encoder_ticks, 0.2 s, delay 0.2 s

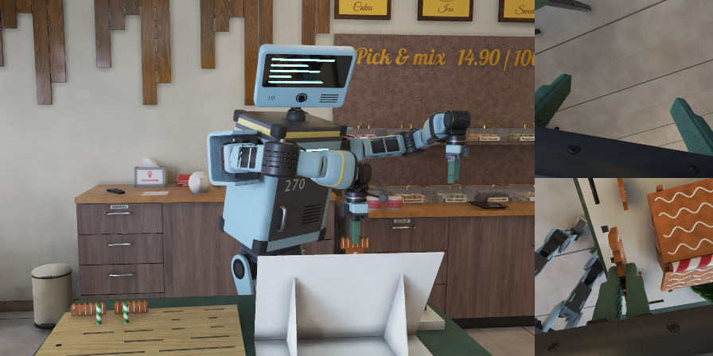R joints 108 21 -101 115 -90 80 39, 356 -43 992, 0 0 -100, 81 -58 0, 6. L joints 111 72 -78 102 97 -108 52, 415 431 1151, -1 -1 -100, -35 94 0, 110. Torso joints 494. Base. Camera 1323 -1241 1367, -75 65 -12, 66 76 0
3272,2292,901,3358,1022,2959,2490,6,3308,2868,1164,3213,3153,814,2644,110,494,0,0,2048

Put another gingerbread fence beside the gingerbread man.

3188,2133,870,3169,964,2919,2475,8,3308,2868,1164,3213,3153,814,2645,110,494,0,0,2048
